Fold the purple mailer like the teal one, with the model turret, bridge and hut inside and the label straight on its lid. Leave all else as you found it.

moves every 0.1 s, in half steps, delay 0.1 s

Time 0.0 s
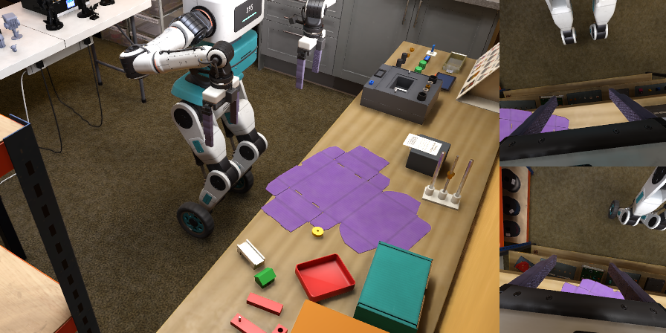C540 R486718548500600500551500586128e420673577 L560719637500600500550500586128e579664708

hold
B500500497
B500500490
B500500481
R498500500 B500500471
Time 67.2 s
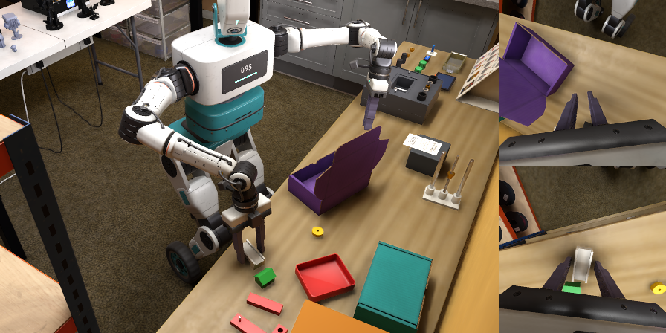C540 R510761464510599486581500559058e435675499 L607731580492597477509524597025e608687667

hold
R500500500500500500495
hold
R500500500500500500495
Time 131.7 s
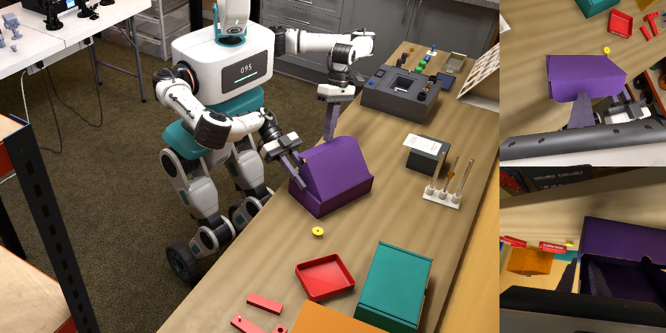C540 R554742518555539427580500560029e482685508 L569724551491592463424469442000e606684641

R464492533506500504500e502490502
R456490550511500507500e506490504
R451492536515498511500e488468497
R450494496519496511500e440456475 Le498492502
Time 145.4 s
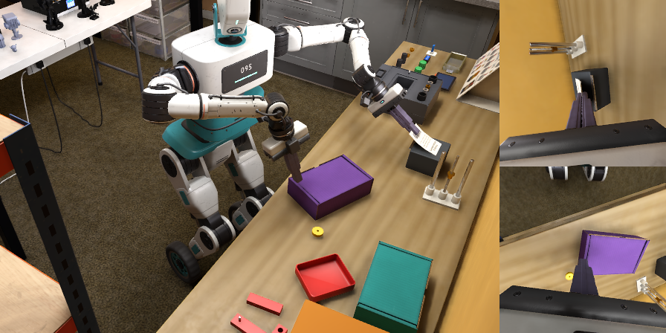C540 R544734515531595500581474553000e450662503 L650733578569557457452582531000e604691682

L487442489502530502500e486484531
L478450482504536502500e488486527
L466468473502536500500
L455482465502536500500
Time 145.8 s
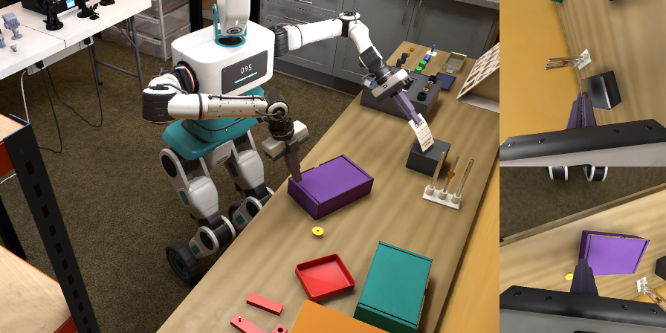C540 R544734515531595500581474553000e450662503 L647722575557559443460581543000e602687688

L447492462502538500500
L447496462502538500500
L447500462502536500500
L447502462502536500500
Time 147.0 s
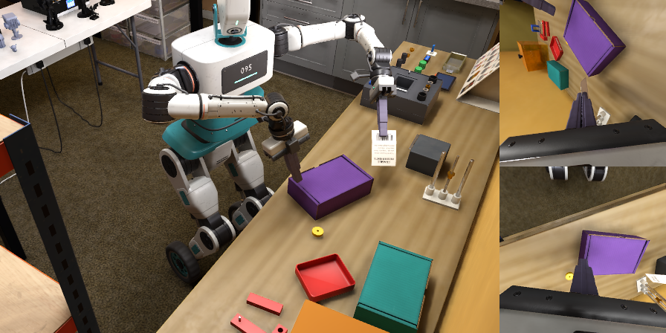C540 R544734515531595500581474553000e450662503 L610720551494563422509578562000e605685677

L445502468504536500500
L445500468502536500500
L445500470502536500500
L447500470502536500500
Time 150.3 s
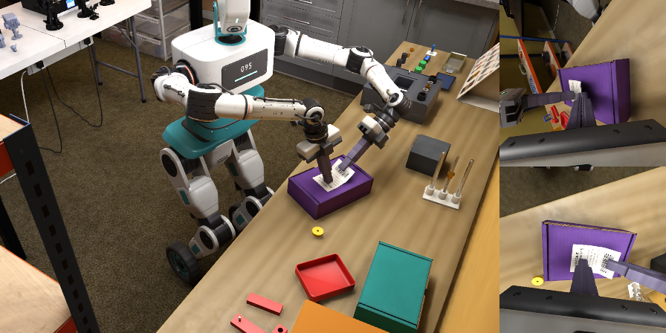C540 R570745525530595500581474553000e478665509 L581741535438567460556574537000e605697636

hold
hold
hold
hold
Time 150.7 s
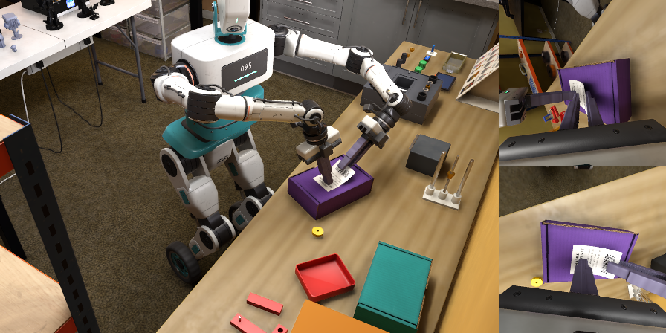C540 R570745525531595499581474553000e478666509 L581741536438567460556574537015e605697636

L502498500
L513488507
L525476516
L538466527
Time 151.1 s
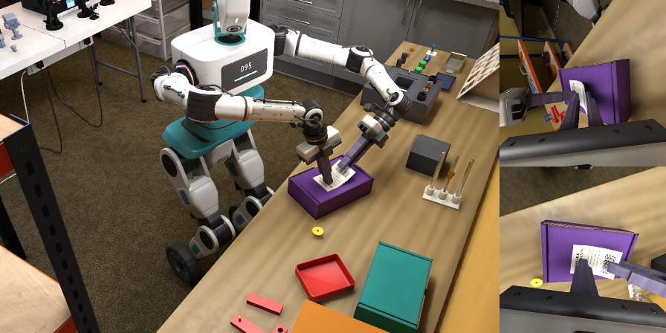C540 R570745525531595500581474553000e478666509 L582739536438567460556574537015e605697636

R500510500 L549462536
R506492504 L558464548
R515474511 L559470556500500500540
R528482520 L557474560500500500540
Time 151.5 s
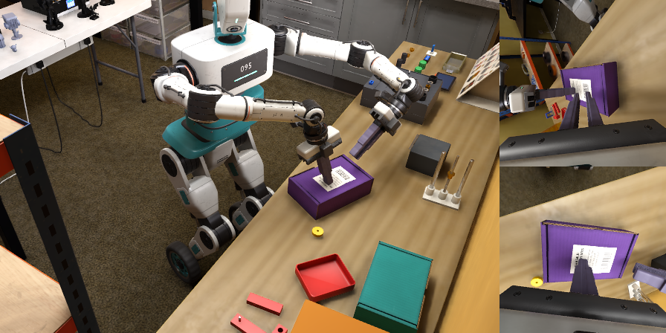C540 R571745526531595500581474553000e478666509 L592732544438567460556574537015e607694641

R532504522e534498521 L555478560500500500540
R523524514 L550482554500500500540
R510524505 L546486549500500500540
R502498502 L535488539502500500540
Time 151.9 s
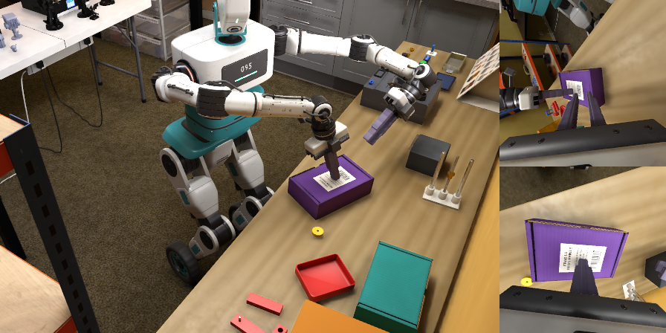C540 R576745530531595500581474553000e484665513 L604727557438567459556574537032e608692649

R506478506 L528492530502500500527
R523474514 L517496517
R534488523
R534508521 L500500500
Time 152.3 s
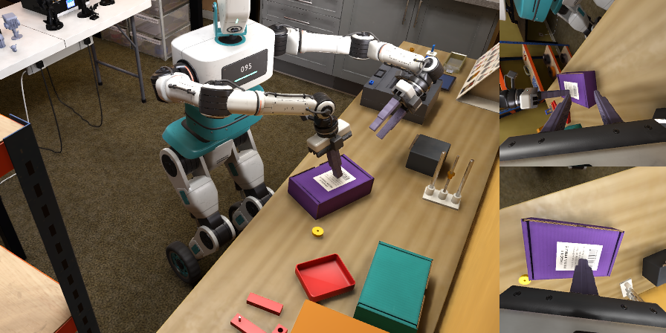C540 R579742531531595500581474553000e486665515 L610725563438567459556574537068e608691651

R525522516
R513526507
R504524502
R500516500
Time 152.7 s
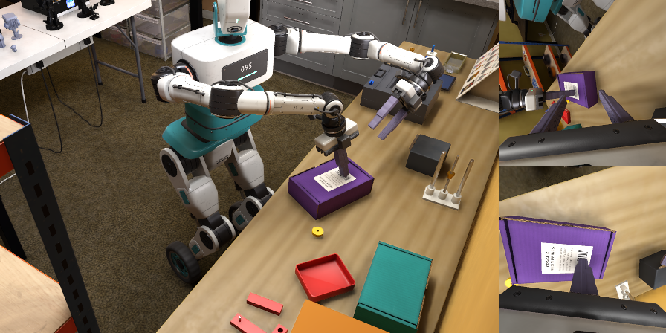C540 R584745535531595500581474553000e492668518 L610725564438567460556574537081e608691651

hold
hold
hold
hold
hold
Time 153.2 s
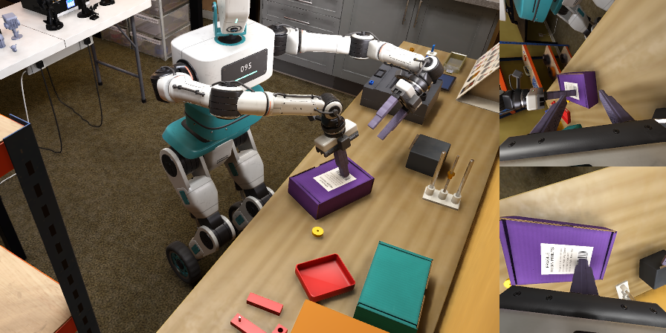C540 R584745535531595499581474553000e491668518 L610725564438567459556574537081e608691651

L502502498
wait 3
R498488498e498484504
R494464496e490474503
R469448488
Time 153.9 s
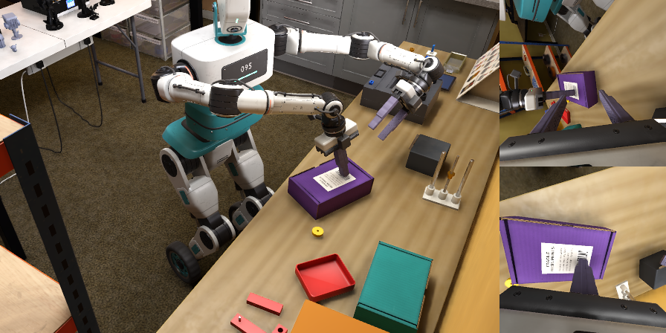C540 R584742534531595499581474553000e491665518 L610725563438567460556574537081e608691651

R438452481500500500540 L500498500
R422466474500500500540
R418478472500500500540
R413484471500500502540e417482466
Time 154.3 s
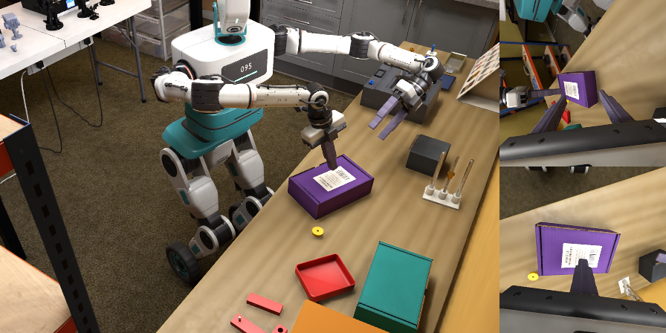C540 R568734529531595499581474553000e475660511 L610725563438567460556574537081e608691650

R413484471500500502540e416484473
R413484471500500502540e416490477
R415486471500500502540e418496480
R424486474500500502523
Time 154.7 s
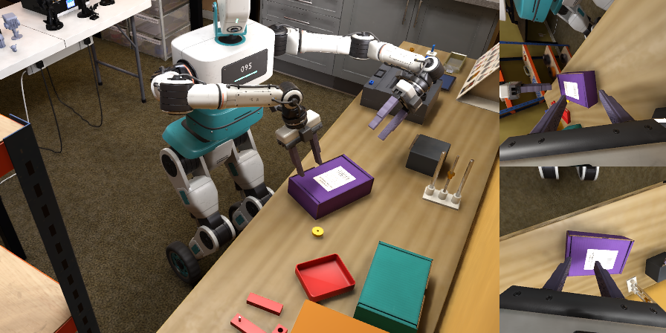C540 R552731524531595499581474553067e461658506 L610725563438567460556574537081e608691650

R432488477
R444490480
R457492485
R475496492
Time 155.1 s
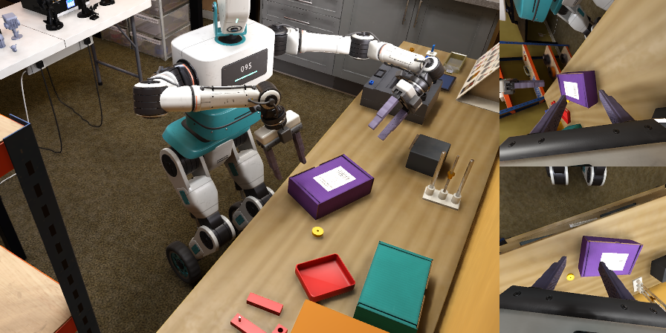C540 R537728519531595499581474553080e443659503 L610725563438567460556574537081e608691650

hold
hold
hold
hold
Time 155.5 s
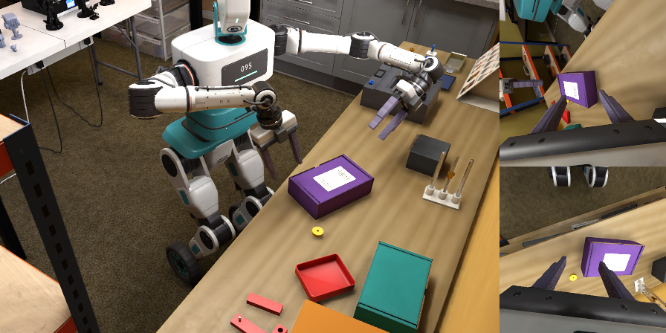C540 R536728519531595499581474553080e442659503 L610725563438567460556574537081e608691650

hold
hold
hold
hold
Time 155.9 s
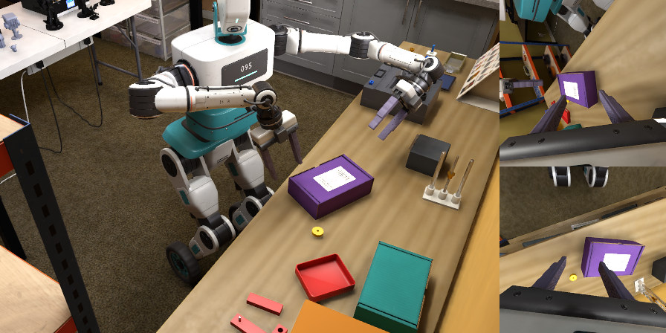C540 R536728519531595499581474553080e442659503 L610725563438567460556574537081e608691650

hold
hold
hold
hold
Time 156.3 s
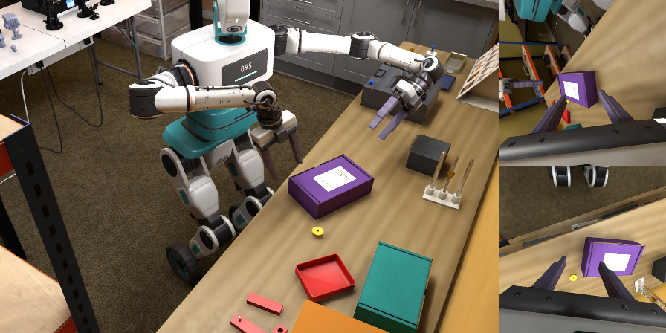C540 R536728519531595499581474553080e442659503 L610725563438567460556574537081e608691650

done
